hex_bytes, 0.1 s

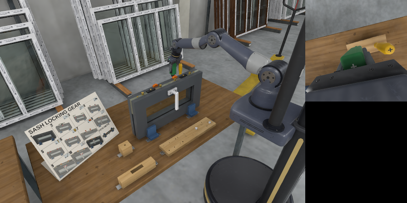R 119 710 1459, -16 97 20, 76 -1 65, 42. Base. Camera 1629, -3 57 82, 100 6 0

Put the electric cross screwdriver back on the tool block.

7F17FF83C800800800B5E800800800
